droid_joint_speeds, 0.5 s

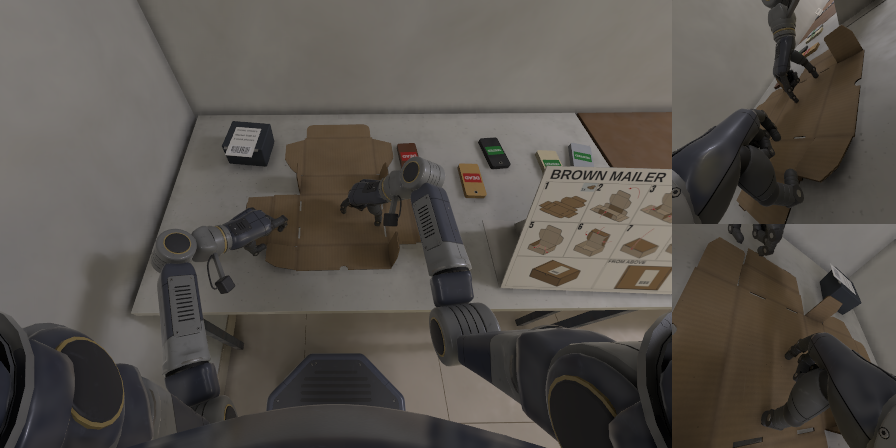R joints -1 25 -5 70 35 -76 -63, 519 -65 16, 1 0 -100, 40 92 0, 55, tips 15 -1 124, 15 95 125, 6 43 74, -10 40 66, -21 39 59. L joints 33 -3 -13 97 54 -73 -80, 438 156 43, 28 -23 -93, -58 74 -36, 28, tips 19 -17 107, 16 -77 108, 6 -44 74, -10 -41 66, -21 -39 60. Torso joints 617. Base. Head 0 59. Camera 98 1 682, 51 0 -86, 0 -100 0

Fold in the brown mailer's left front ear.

[0.00, 0.00, 0.00, 0.00, 0.00, 0.00, 0.00, 0.45, 0.002, 0.002, 0.001, 0.000, 0.000, 0.000, 0.000, 0.000, 0.000, 0.000, 0.000, 0.000, 0.000, 0.000, 0.000, -0.05, -0.02, -0.04, -0.08, -0.09, 0.12, -0.02, 0.70, -0.002, -0.001, -0.002, 0.000, 0.000, 0.000, 0.000, 0.000, 0.000, 0.000, 0.000, 0.000, 0.000, 0.000, 0.000, 0.000, 0.000, 0.000, 0.000, 0.00, 0.00]
